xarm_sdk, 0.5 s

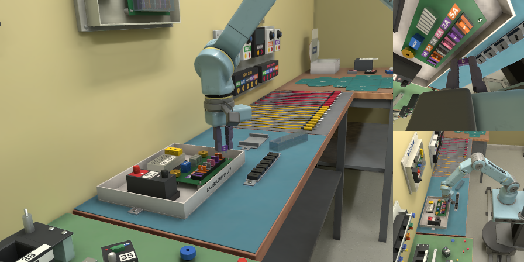R 577 117 74, 0 0 -100, -57 -82 0, 17. Base. Camera 230 855 342, 47 -84 -27, -88 -47 -6
arm.set_servo_cartesian([576.7, 116.7, 74.4, -179.9, 0.0, -34.7])
arm.set_gripper_position(206)
base.move(0.0, 0.0, 0.0)

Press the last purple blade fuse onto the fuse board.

arm.set_servo_cartesian([591.9, 145.0, 73.4, -179.9, 0.0, -56.3])
arm.set_gripper_position(0)
